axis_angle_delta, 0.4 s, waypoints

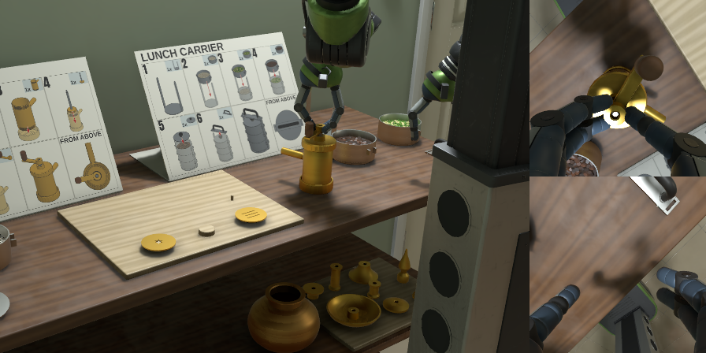R 474 -341 105, -1 0 -100, -56 -83 0, 79, tips 0 -49 146, 12 48 147, -12 48 146. L 530 -60 148, -7 1 -100, 55 84 -3, 10, tips 0 14 144, 12 -14 145, -12 -13 145. Base. Camera -805 758 700, 81 -42 -40, -45 -89 4

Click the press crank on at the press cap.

right rotation: -0.98 0.21 0.01 0.1; gripper: 8.0; thumb: 0.0 0.0 0.0; index: 0.0 0.0 0.0; middle: 0.0 0.0 0.1
left position: -0.3 0.2 -1.5; rotation: 0.47 0.88 -0.07 0.2; gripper: 0.0; thumb: 0.0 -2.0 -1.0; index: 0.0 2.0 -0.9; middle: 0.0 1.5 -0.6
base: 0.0 0.0 0.0
